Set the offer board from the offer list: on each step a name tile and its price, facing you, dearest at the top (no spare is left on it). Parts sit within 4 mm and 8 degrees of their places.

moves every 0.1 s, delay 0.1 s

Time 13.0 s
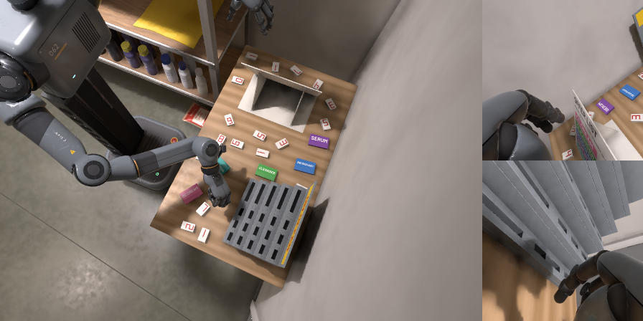C571 R477772304469586460566489425025t517518623i526575625m506544575r487540567e393704313 L507677423500600500407500537096t517513622i529394623m506393625r482393621e421613495

R481503497491502507500
R485503498493501505500
R489503498495501504500
R494502498
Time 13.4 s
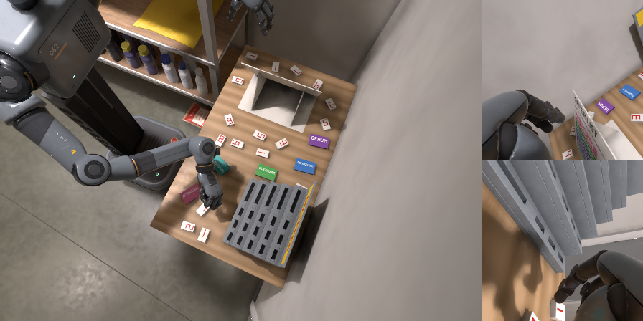C571 R469773303461578450565485426025t517518623i526575625m506544575r487540567e392706314 L507677423500600500407500537096t517513622i529394623m506393625r482393621e421613495

hold
hold
hold
R498508498
R497516495500501500500
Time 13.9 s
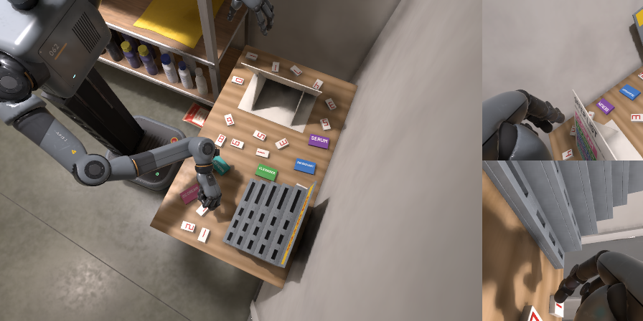C571 R468773302460576450565485425025t517518623i526575625m506544575r487540567e392706314 L507677423500600500407500537096t517513622i529394623m506393625r482393621e421613495

R496519494
R497515496
R497510497
R498505499t500503500i500498500
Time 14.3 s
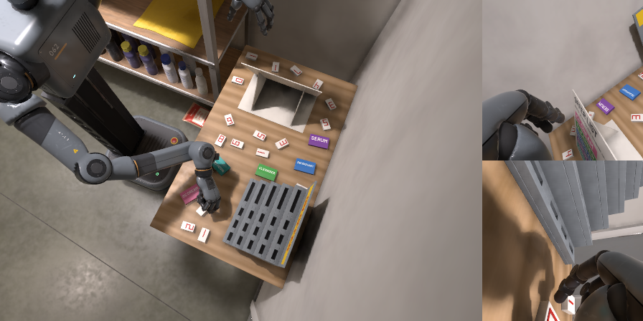C571 R466780300459576450564486425025t517518623i526575625m506544575r487540567e391709316 L507677423500600500407500537096t517513622i529394623m506393625r482393621e421613495

Rt500508500i499493500
R499503499t501511500i499489500
R500502499t501503500i500498500
Rt502509498i500493498m500500498r500500498
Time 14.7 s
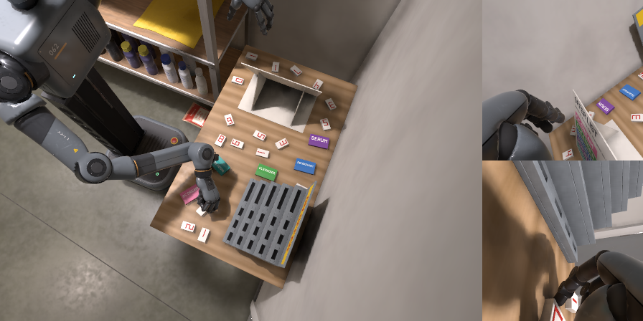C571 R466781300459576450564485425017t516523623i526569625m506544575r487540567e391709316 L507677423500600500407500537096t517513622i529394623m506393625r482393621e421613495

R500498500t503514497i499487496m500500497r500500497
R500493500t503518495i499484495m500500497
R500487499t501510498i499490498m500500497r500500497e500492492
R500484500t501506499i499495499m500500497r500500497
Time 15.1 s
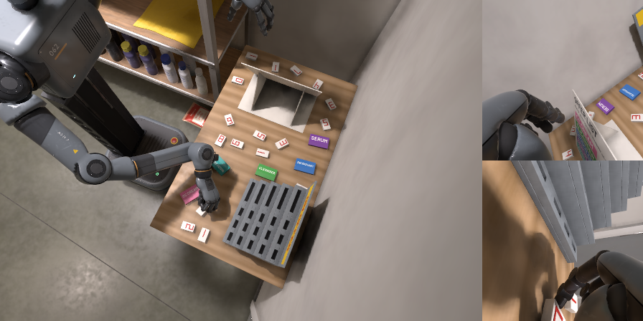C571 R466780300459577450564486425012t516527623i525567624m506544572r487540564e391709315 L507677423500600500407500537096t517513622i529394623m506393625r482393621e421614495

R500489500t502505499m500500497r500500497
Rm500500497r500500497
Rm500500497r500500497
R500499500t501507499i499493498m500500497
